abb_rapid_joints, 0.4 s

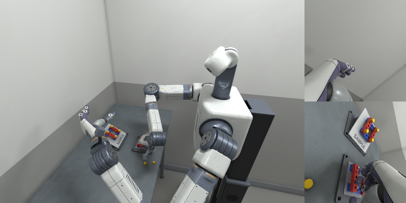R joints 87 -2 -112 108 67 -114 125, 388 -19 57, -14 -42 -90, 93 -37 3, 15, tips 17 26 106, 18 68 108, 7 44 74, -10 40 66, -21 39 59. L joints 28 39 1 114 97 -44 57, 542 188 426, 3 -99 13, -99 -5 -14, 96, tips 15 12 123, 21 -106 124, 4 -106 125, -13 -107 122, -28 -104 102. Torso joints 774. Camera 204 693 784, 19 -86 -48, -97 -22 0
T_ROB_R: MoveAbsJ [87.0,-1.8,-112.3,108.0,67.0,-113.8,124.9], vmax, fine, tool0;
T_ROB_R: g_MoveTo 15.3;
T_ROB_R: Set_thumb [17.1,25.6,106.3];
T_ROB_R: Set_index [17.7,67.8,108.1];
T_ROB_R: Set_middle [6.5,43.8,73.9];
T_ROB_R: Set_ring [-9.9,40.2,65.8];
T_ROB_R: Set_little [-21.2,39.0,59.4];
T_ROB_L: MoveAbsJ [28.2,38.5,1.4,113.9,97.5,-44.1,57.1], vmax, fine, tool0;
T_ROB_L: g_MoveTo 96.0;
T_ROB_L: Set_thumb [15.0,12.0,123.1];
T_ROB_L: Set_index [21.1,-105.6,124.2];
T_ROB_L: Set_middle [4.0,-106.2,125.3];
T_ROB_L: Set_ring [-12.6,-106.9,121.5];
T_ROB_L: Set_little [-28.1,-104.4,102.2];
Set_torso [773.7];

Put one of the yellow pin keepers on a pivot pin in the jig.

T_ROB_R: MoveAbsJ [85.0,-1.7,-112.2,114.6,55.8,-114.0,113.5], vmax, fine, tool0;
T_ROB_R: g_MoveTo 15.8;
T_ROB_R: Set_thumb [17.0,25.6,106.2];
T_ROB_R: Set_index [17.7,67.1,108.1];
T_ROB_R: Set_middle [6.6,43.8,73.7];
T_ROB_R: Set_ring [-10.1,40.2,65.6];
T_ROB_R: Set_little [-20.9,39.0,59.3];
T_ROB_L: MoveAbsJ [28.4,38.7,1.3,114.0,97.4,-44.1,57.5], vmax, fine, tool0;
Set_torso [771.9];
